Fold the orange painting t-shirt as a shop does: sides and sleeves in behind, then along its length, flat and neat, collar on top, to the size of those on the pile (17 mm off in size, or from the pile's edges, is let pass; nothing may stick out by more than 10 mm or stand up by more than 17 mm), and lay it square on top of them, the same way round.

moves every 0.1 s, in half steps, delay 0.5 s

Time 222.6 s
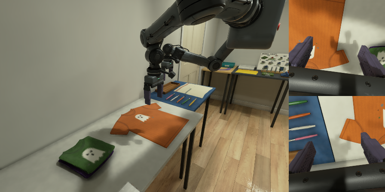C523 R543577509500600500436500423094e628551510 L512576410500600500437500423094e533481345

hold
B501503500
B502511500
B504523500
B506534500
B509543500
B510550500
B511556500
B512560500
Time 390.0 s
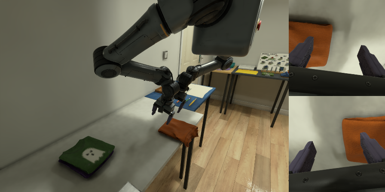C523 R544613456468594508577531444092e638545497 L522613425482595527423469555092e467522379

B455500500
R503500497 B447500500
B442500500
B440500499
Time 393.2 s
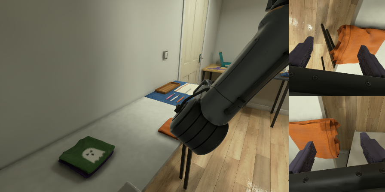C523 R590613422468594508577531444092e683545463 L568613391482595527423470556092e528546312

hold
L499500501
Le506502489
L500500500e520506474
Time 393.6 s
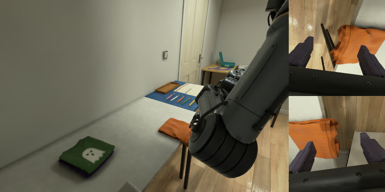C523 R590613422468594508577531444092e683545463 L568613391482595527423470556092e537550302

Le524506470
Le520502474
Le517502477
Le515502481
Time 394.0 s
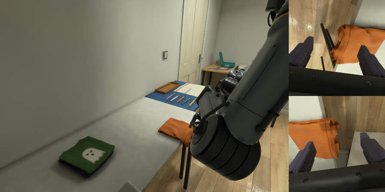C523 R590613422468594508577531444092e683545463 L567613391482594527423469556092e537550301

Le514502485
Le515502490
Le515504492
Le516504494
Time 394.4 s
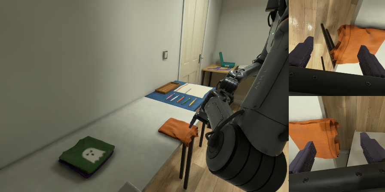C523 R590613422468594508577531444092e683545463 L568613391482595527423470556092e543551295

Le517506498
Le518508500
Le521510503
Le524510506
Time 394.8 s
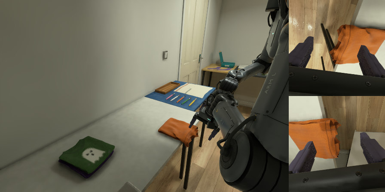C523 R590613422468594508577531444092e683545463 L568613391482595527423470556092e547552291

Le525510507
Le531512507
L499500501e538514509
Le543514512
